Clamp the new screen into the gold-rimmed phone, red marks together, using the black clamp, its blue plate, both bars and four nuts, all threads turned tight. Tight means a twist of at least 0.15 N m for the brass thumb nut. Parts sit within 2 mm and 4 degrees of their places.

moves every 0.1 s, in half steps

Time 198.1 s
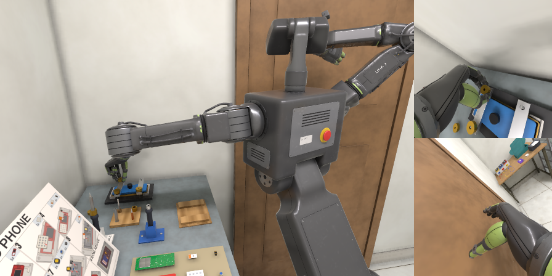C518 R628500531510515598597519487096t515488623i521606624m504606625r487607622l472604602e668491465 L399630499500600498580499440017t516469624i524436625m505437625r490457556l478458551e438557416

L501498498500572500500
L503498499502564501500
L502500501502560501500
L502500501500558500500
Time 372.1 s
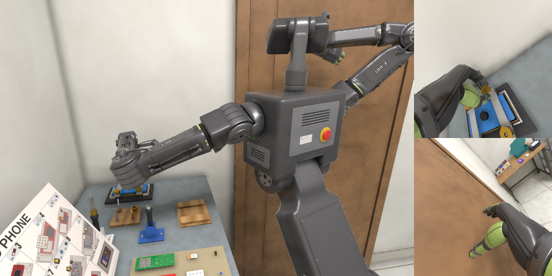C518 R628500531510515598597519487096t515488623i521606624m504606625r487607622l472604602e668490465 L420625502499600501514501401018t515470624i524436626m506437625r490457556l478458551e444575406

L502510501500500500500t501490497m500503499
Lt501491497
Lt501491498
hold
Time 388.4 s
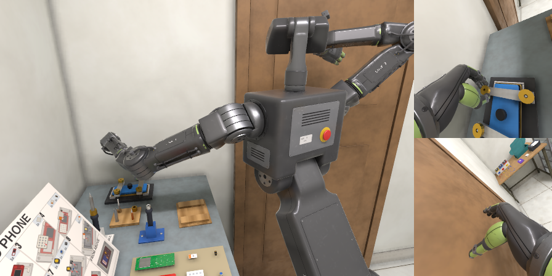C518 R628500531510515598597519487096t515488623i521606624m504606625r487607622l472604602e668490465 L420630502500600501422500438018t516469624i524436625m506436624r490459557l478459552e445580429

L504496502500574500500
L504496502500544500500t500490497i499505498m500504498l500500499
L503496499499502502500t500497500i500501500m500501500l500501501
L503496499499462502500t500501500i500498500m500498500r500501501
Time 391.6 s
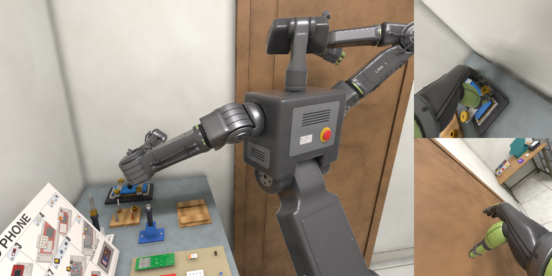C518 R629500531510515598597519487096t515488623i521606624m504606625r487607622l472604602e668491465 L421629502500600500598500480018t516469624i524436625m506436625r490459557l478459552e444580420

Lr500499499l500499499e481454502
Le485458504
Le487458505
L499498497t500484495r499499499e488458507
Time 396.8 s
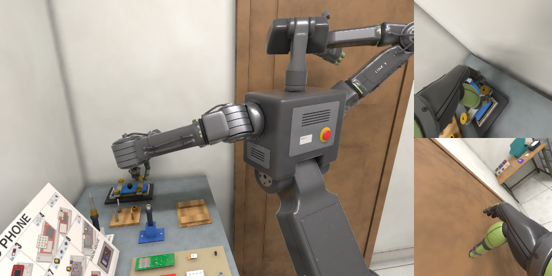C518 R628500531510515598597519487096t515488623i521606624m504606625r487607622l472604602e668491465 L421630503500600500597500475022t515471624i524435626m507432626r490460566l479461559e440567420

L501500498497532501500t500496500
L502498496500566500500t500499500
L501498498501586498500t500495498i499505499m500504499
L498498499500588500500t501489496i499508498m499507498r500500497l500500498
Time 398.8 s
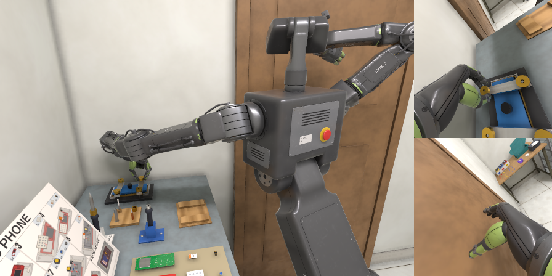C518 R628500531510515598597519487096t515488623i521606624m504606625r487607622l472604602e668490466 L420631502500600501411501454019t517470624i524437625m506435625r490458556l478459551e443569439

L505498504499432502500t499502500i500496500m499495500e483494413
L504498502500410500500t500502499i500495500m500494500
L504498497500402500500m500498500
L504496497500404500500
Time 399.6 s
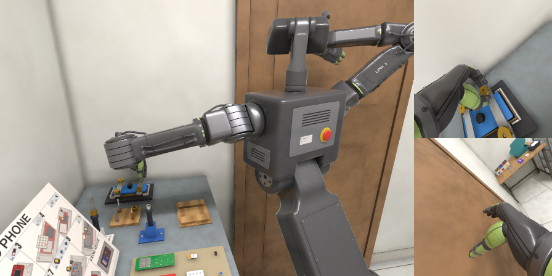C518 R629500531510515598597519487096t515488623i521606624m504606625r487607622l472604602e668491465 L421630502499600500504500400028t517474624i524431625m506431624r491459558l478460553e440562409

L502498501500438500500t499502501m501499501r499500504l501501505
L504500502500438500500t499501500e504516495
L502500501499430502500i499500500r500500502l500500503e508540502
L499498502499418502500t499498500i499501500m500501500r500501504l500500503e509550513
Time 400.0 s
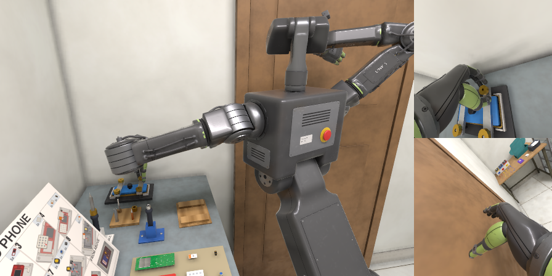C518 R628500531510515598597519487096t515488623i521606624m504606625r487607622l472604602e668491465 L422630502500600499556499417031t516476624i524430625m506430625r490459563l479461558e441565407

L499496502501410503500t500496500i499502500m500502500l500500502
L499498502501404503500t500491498i500504499m500504498r501500500l501500499
L499498502499414502500t500495500i500505500m500505500r500500501l501500500
L501498503500434500500m500500501r500500501
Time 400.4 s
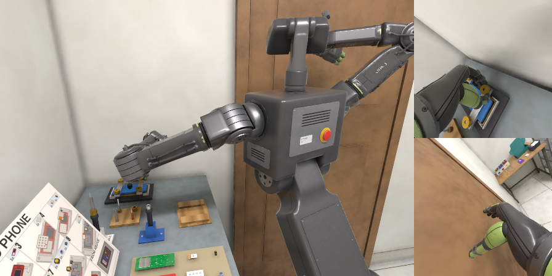C518 R628500531510515598597519487096t515488623i521606624m504606625r487607622l472604602e668491465 L421630503499600500594501467021t515470624i524434625m506433625r490460565l479461559e442575416

L502498501500470500500t500502501i500498501l500500501
L503498499497516501500t500496498i500501499m500503498r500500499
L501498498498554499500t501489496i499505498m500507497r500500497l500500497
L501500498498582499500t501490498i499506499l501500497
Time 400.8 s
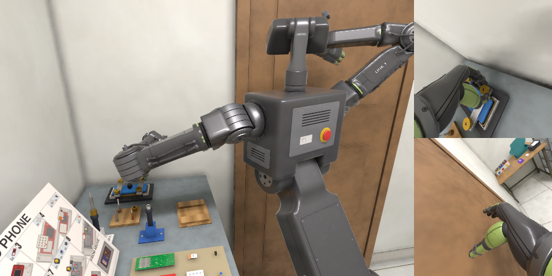C518 R628500531510515598597519487096t515488623i521606624m504606625r487607622l472604602e668491465 L421630502500600499587500450019t516468623i523435625m506433625r490460564l479461558e442575415

L501498498500590500500t500490498i499506499m500507498r500500497
L501498498501588498500t500488497i499507499r500500497l501499497e494458460
L502500501501582498500t500486496i499508498m499508498
L502500501501576498500t501484495i499509498m499510497r500500497l500500498
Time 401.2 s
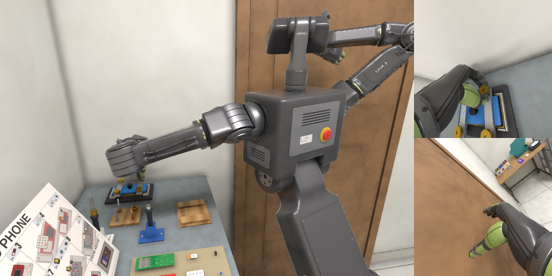C518 R628500530510515598597519487096t515488623i521606624m504606625r487607622l472604602e668490465 L421630502499600499540499408018t515468624i523436625m506434625r490460561l479460555e441567407

L502500501501570498500m500509497r500499497l500500498
L500500500500568500500l500500498
L501498503502570501500t501483494r500499498l500499498
L503498504503572499500
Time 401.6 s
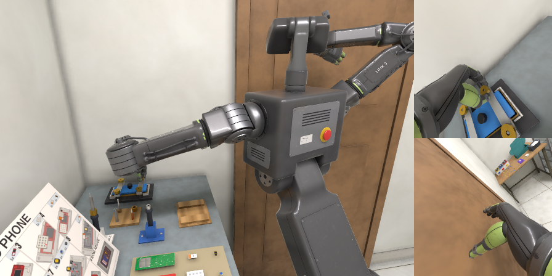C518 R628500530510515598597519487096t515488623i521606624m504606625r487607622l472604602e668490466 L421630502499600500489500401018t516468624i523436625m506435625r490459558l479460552e441567409

L503498504501578498500r500499498l500499499
L503498504500590500500
L505498504500598500500e502516594
L505498504500600500500i499507497r499498499l500499499
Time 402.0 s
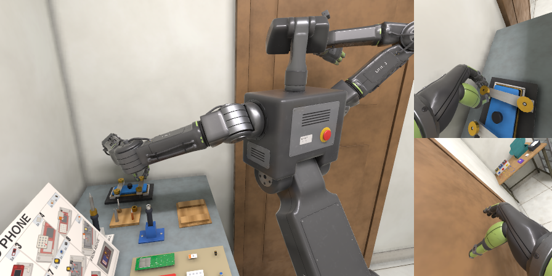C518 R628499530510515598597519487096t515488623i521606624m504606625r487607622l472604602e668490466 L420630502499600501431500428018t516469624i523437625m506435625r490458556l478459551e441572423

L505498504500590500500
L506498505500570500500
L506496505498544499500i499506499m500506498
L505496503498520499500
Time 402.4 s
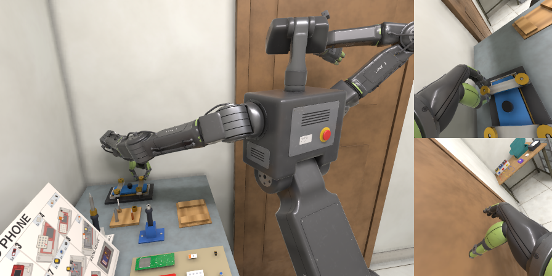C518 R628500531510515598597519487096t515488623i521606624m504606625r487607622l472604602e668491466 L420631502500600501407501464018t517470624i523437625m506436625r490457556l478458551e444571442

hold
Lt498482494
L507498503
L507498503499492502500t499491498i500503499m500503499
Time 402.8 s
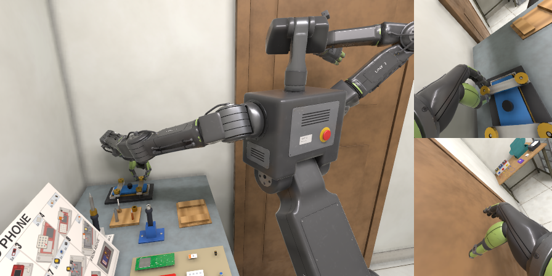C518 R628500531510515598597519487096t515488623i521606624m504606625r487607622l472604602e668491466 L420631502500600501407501464018t516470624i523438625m506436625r490457556l478458551e444571443

L505498503499474502500t501500500i500499500m500501500
L504498502499448502500t501502500i500497500m500498500
L502500501500422500500t501503500i500495500m500495500e486502398
L502500496500406500500t500503499i500494500m500494500r500501502l500501501
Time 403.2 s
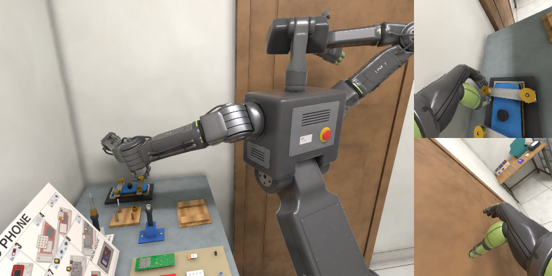C518 R628500531510515598597519487096t515488623i521606624m504606625r487607622l472604602e668490465 L421631503499600500431500428026t516474625i524434625m506433625r490457556l478458551e442572429

L502498496500400500500t500503499r501504504l501503503
L503496499502406501500t499502500r500501505l500501504
L503496499502418501500i500499500m500499500r500501503l500501503
L503496499500428500500r500499504l501501505
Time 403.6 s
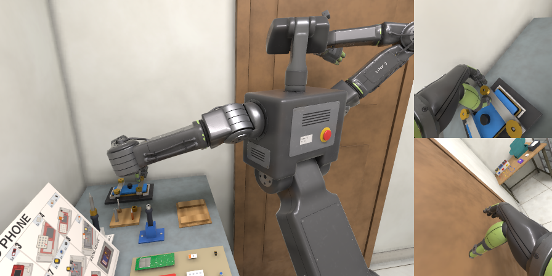C518 R629500530510515598597519487096t515488623i521606624m504606625r487607622l472604602e668490466 L421631502499600500489500401032t515477624i524430625m506430625r490459561l478460555e441568411

L502498501500432500500
L502498501500432500500r500499503l501500504
L502498501500432500500r500500502l500500502e505512489
L502498501500426500500e512542499
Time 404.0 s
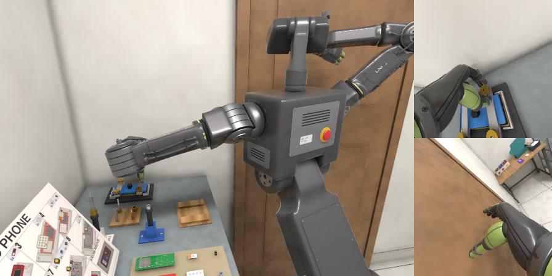C518 R628500531510515598597519487096t515488623i521606624m504606625r487607622l472604602e668490466 L421630502500600500539500408032t515477624i524430625m506430625r490459565l479461559e441567406

L502500501499418502500r500501501e515558509
L499498502501410503500t500497500i500501500m500501500r500501501
L499496502501404503500t500491498i500504499m500504499r500501499l500499499
L499496502499412502500t500495500i500510500m500510500r500501501l500499500
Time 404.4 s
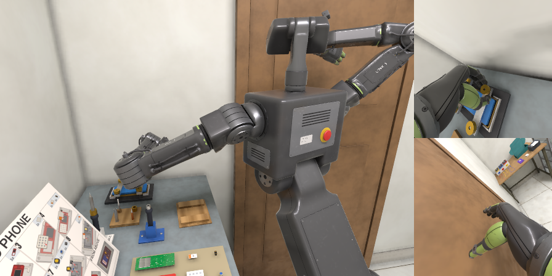C518 R629500530510515598597520487096t515488623i521606624m504606625r487607622l472604602e668491465 L421630502499600500588501452024t515471623i524433625m506433625r490460565l478461559e444578411

L501498503498430499500t500497500i500504500m500504500r500500501
L502498501498466499500t500503501i500499501m500499501
L503500499497512501500t501494499i499500499m500501499r500500499l501500500
L501500498500552500500t501488497i499505498m500505498r500500497l501500498
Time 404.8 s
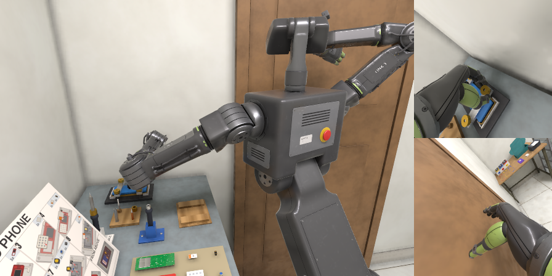C518 R628500531510515598597519487096t515488623i521606624m504606625r487607622l472604602e668491465 L421630502499600499593501462021t516470624i523434625m506434625r490460565l479460559e445582417

L501500498500578500500t501489497
L501498498500588500500t500490497r500500497l501500497
L501498498500588500500t499489497i499506499m499506498r500500497
L500498500501582498500t499488496i499507498m499507497r500500497l500500498e490458475
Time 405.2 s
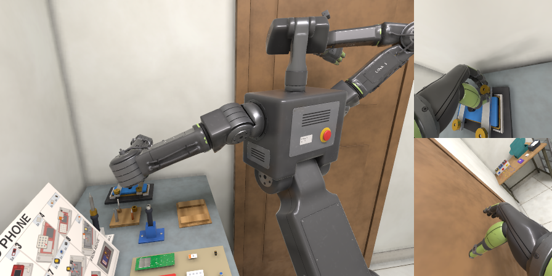C518 R628500530510515598597519487096t515488623i521606624m504606625r487607622l472604602e668491465 L421630502499600500553500415019t516469624i524435625m506435625r490460562l479460556e443574407

L500498500501576498500t499487496i499508498r500500497l500500498
L500498500501572498500t500485495i499509497m500509497r500500497l500500498
L500498500500572500500i499509498l500499498
L502498501500574500500t499486496r500499498l500499498
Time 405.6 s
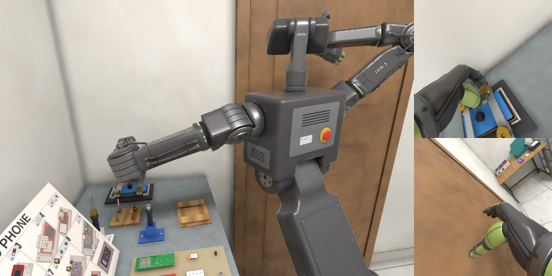C518 R628500531510515598597519487096t515488623i521606624m504606625r487607622l472604602e668491465 L421631502499600500501500400018t516468623i524435625m505436625r491460558l479460553e442570407

L502498501500576500500
L502498501500582500500
L502498501500592500500t500485495r499499499l500499499
L501498503501598498500
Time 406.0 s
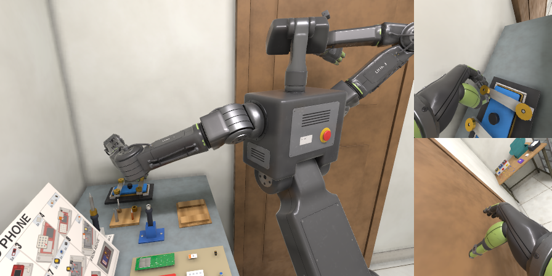C518 R628500531510515598597519487096t515488623i521606624m504606625r487607622l472604602e668491465 L420631502499600500442500419018t516469624i524436625m505436625r490459557l478459552e442575419

L501498503500600500500
L504496502502588501500t499484495r500499499l500500499e509480608
L504496502500566500500t499485495i499507498m501507498
L502496501499528502500t500492498i499503499m500503499
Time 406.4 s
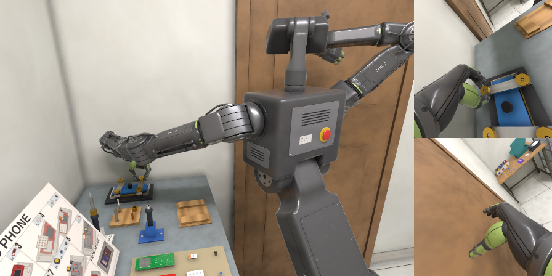C518 R628500531510515598597519487096t515488623i521606624m504606625r487607622l472604602e668490466 L420631502501600501407501463018t515470624i524437625m506437625r490458556l478458551e444573441

L503496499499484502500t501500500i500499500m500499500r500501501l500500501
L503498499499446502500t500502500i500497500m499497500
L501498498499418502500t500503500i500495500m500495500
L502498496499404502500t500503500i500495500e489500382
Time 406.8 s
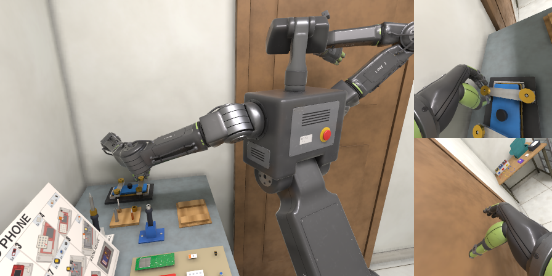C518 R628500531510515598597519487096t515488623i521606624m504606625r487607622l472604602e668490466 L420631502499600500432500426026t515474624i524433625m506433625r490459557l478458552e443575429

L502498496499400502500i500497500
L503498499502408501500t500502500m500498500r500500503l501502502
L503498499502418501500i500499500r500501504l501501503
L503498499502424501500t500501500l501503504
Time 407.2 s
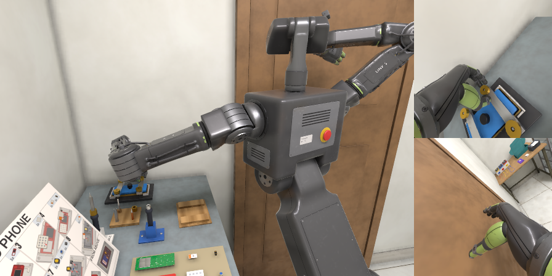C518 R628500530510515598597520487096t515488623i521606624m504606625r487607622l472604602e668491466 L421631502499600500492500400030t515476624i524430625m506430625r490460560l478460554e442571410

L502498501502428501500t500501500m501499500r500500505l501502503
L504500502500432500500r500500504l501501503e503500484
L504498502500430500500r500499503e510526493
L502498501500420500500r500500502e516548503
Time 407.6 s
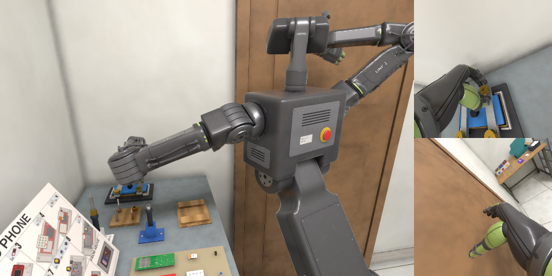C518 R628500531510515598597519487096t515488623i521606624m504606625r487607622l472604602e668490466 L421630502499600500543500410031t515476624i524430625m507430625r490459565l479462558e443572406

L500498500500410500500t500498500i500502500m500502500l500499502
L499498502500404500500t500496500l500499501
L499498502499404502500t500497500i500503500m500503500l500500501
L501498503499418502500t500496500i500504500m500504500
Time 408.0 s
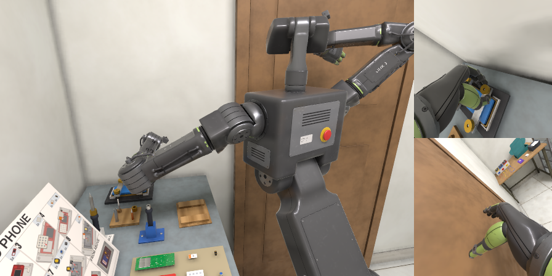C518 R629500531510515598597519487096t515488623i521606624m504606625r487607622l472604602e668490466 L421630502499600500590501457026t515473624i524432625m507432625r490460566l479461559e446582413

L501498503499442502500t500496500i500504500m500504500
L500498500498484499500i500504500m500499500
L501498498498528499500t500497500i499500500m500499500
L501500498500564500500t500496499i499502499m500503499
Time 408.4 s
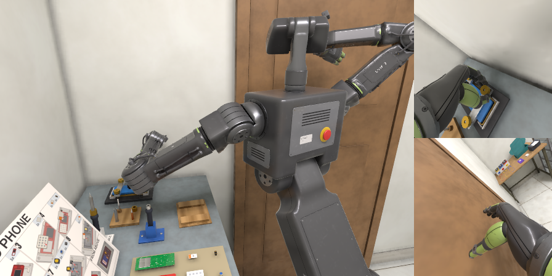C518 R629500531510515598597519487096t515488623i521606624m504606625r487607622l472604602e668490466 L421630502500600500593500464022t515470624i524435626m507433625r490460566l479461559e447585416

L501500498500586500500t500490497i499506498m499507498r500500497l500500498
L499498497500592500500t501484494i499509497m499509497l501500497
L501498498500590500500t500484494r500500497e484448464
L500498500500584500500i499509498m500508497r500500497l501499497
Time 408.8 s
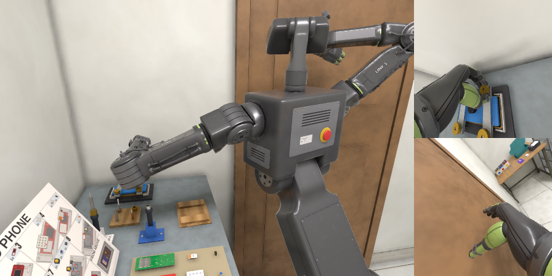C518 R628500531510515598597520487096t515488623i521606624m504606625r487607622l472604602e668491466 L421631502499600499546500411018t517468623i524435625m506435625r490460563l479461557e444575406

L500498500501578498500t499485495r500500497
L500496500501576498500r500500497l500500498
L500496500501576498500r500500497l500500498
L502496501502576501500
